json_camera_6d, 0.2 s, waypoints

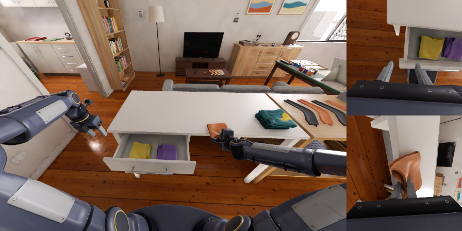R 292 117 716, 4 -12 99, 3 -99 -12, 10. L -384 96 595, 9 68 73, 99 -3 -10, 56. Base. Camera 1427, 0 -75 -66
{"right": {"position": [0.292, 0.117, 0.716], "rotation": [-0.999, -0.036, 0.039, 0.031, -0.992, -0.122], "gripper": 0.010}, "left": {"position": [-0.384, 0.096, 0.595], "rotation": [0.042, -0.734, 0.677, 0.995, -0.031, -0.095], "gripper": 0.056}, "base": [0.000, 0.000, 0.000]}

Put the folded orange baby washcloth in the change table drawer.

{"right": {"position": [0.292, 0.119, 0.717], "rotation": [-0.998, -0.036, 0.043, 0.031, -0.993, -0.112], "gripper": 0.006}, "left": {"position": [-0.384, 0.096, 0.595], "rotation": [0.042, -0.734, 0.678, 0.995, -0.031, -0.096], "gripper": 0.056}, "base": [0.000, 0.000, 0.000]}
